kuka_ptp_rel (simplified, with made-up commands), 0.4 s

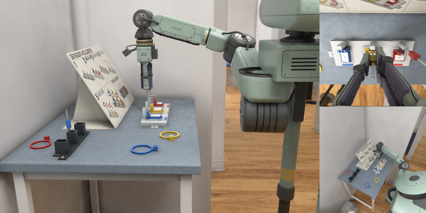R joints 93 109 -76 83 -72 106 -6, 578 -404 124, -1 0 -100, 1 -100 0, 11. Torso joints 575. Base. Camera 420 823 369, 8 -96 -26, -100 -8 -2

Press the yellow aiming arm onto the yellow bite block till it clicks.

PTP_REL {A1 0.13, A2 -0.63, A3 -0.14, A4 0.27, A5 -0.26, A6 -0.63, A7 0.00}
GRIP(0.0)
